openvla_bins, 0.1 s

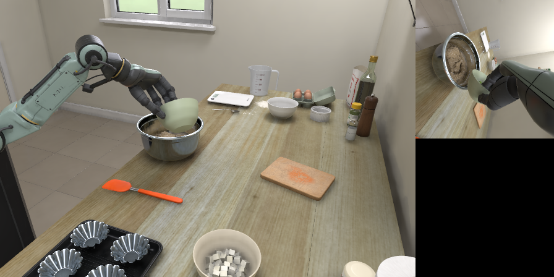R -135 -80 935, 56 80 22, 33 -46 82, 0, tips 21 45 148, 29 62 150, 5 61 149, -16 70 145. Camera 1355, 2 -89 -46

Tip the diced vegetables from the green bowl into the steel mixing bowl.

128 127 129 115 129 122 0 127 127 127 128 128 128 128 128 128 128 128 128
